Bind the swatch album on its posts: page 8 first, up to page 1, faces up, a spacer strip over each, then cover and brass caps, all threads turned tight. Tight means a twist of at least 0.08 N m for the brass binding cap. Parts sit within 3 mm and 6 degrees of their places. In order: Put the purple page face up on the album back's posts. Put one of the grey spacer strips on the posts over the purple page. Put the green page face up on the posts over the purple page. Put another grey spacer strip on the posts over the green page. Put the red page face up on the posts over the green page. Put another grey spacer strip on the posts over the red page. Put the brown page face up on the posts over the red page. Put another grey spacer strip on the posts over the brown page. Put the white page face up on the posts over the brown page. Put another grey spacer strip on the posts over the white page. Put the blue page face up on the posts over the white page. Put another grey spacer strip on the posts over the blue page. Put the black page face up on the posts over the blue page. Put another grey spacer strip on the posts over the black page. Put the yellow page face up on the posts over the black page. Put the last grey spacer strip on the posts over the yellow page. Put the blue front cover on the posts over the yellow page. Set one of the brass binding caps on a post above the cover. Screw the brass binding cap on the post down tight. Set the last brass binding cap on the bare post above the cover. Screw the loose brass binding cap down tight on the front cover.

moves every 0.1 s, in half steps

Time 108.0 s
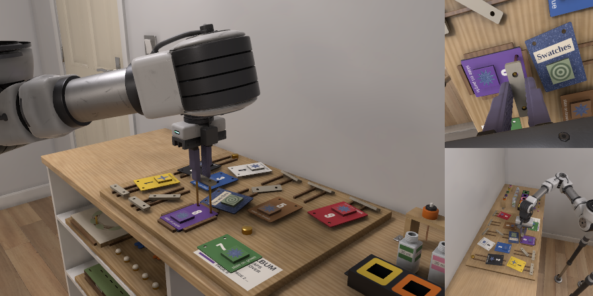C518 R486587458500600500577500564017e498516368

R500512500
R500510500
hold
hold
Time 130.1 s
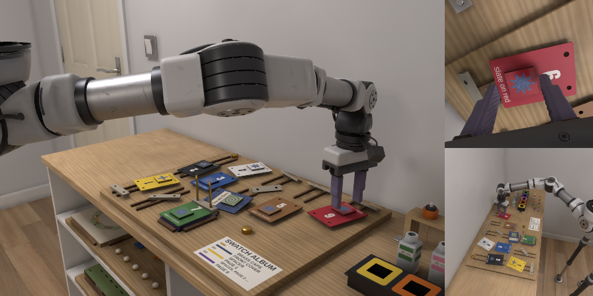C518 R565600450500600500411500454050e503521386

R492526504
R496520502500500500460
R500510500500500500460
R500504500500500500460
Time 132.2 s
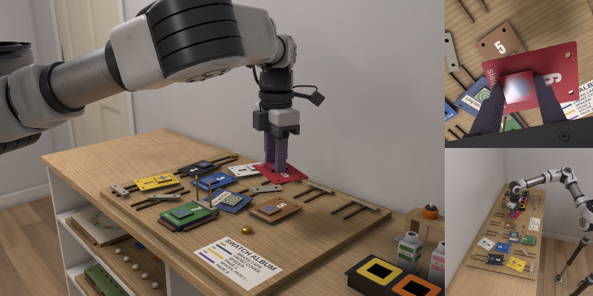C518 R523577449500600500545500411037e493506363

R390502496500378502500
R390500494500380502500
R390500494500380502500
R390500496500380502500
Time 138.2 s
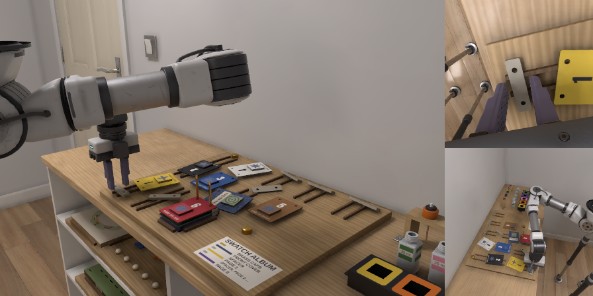C518 R431603484500600500577500564028e499526425

R498516502500500500472
hold
hold
hold
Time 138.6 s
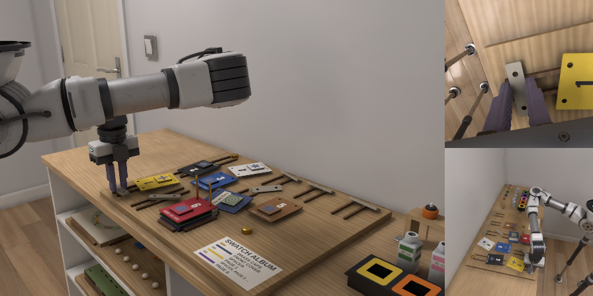C518 R431604484500600500577500564017e499527426

hold
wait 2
R500496500
R500488500
R510470494
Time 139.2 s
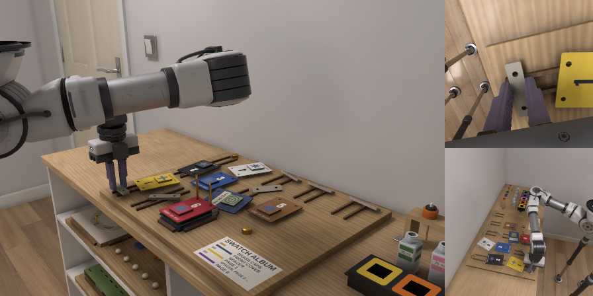C518 R431603484500600500577500564017e499527426

R524452488e511480462
R559430473e517470422
R591420456
R619420442
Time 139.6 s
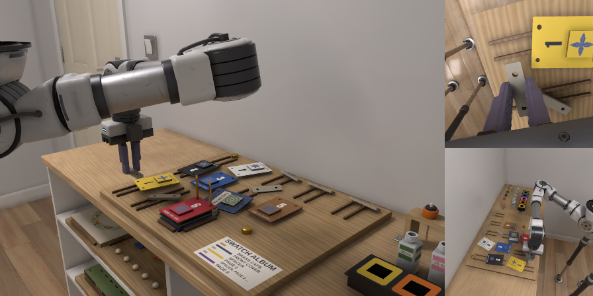C518 R445588477500600500577500564017e502521411

R631434436
R635454437
R635476437
R627498440
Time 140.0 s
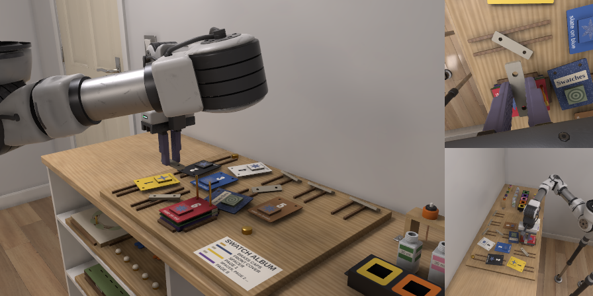C518 R472580465499600500577500564017e502518381

R613514448
R579522463
R544522481
R516516492
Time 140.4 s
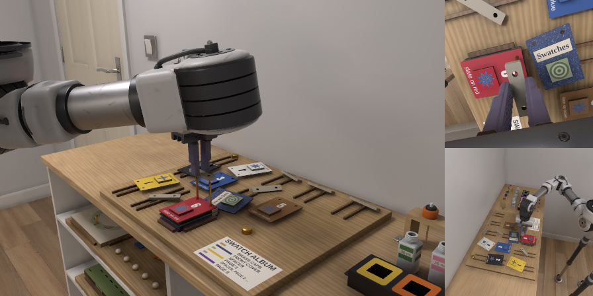C518 R486584458500600500577500564017e499521368

hold
hold
hold
R500502502
R500504500
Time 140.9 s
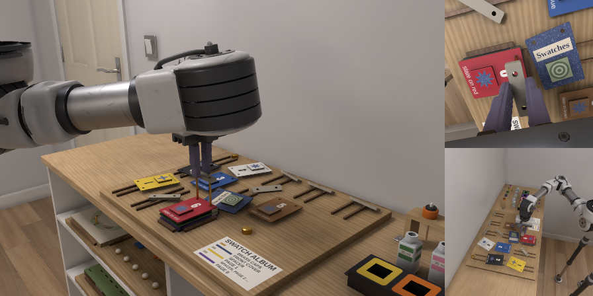C518 R486584458500600500577500564017e499522367

R500508500
R500512500
R500514500
R500512500e502514500
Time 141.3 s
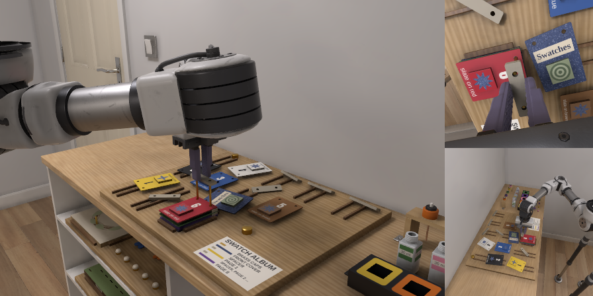C518 R486587458500600500577500564017e499523368

R500512500
R500508500
hold
hold
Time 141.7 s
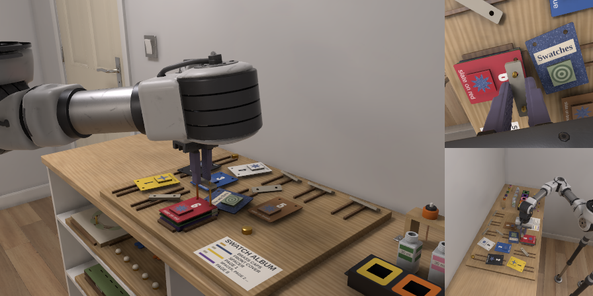C518 R486588458500600500577500564017e499525368

R500512500
R500528500
R498546500
R500554500
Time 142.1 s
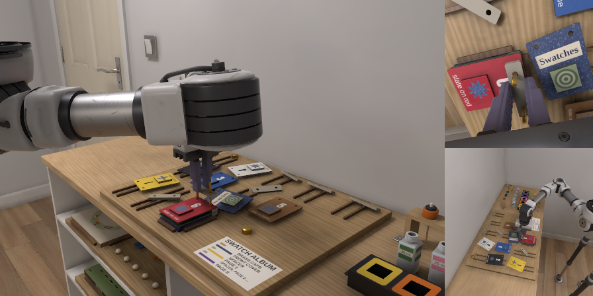C518 R486595458500600500576500564017e500527368

R500546500
R500528500500500500510
R500512500500500500509
hold
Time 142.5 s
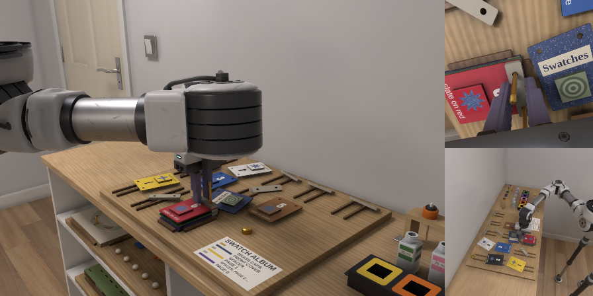C518 R486600458500600500576500564017e500530368

R500500500
hold
hold
R500496500
R500478500
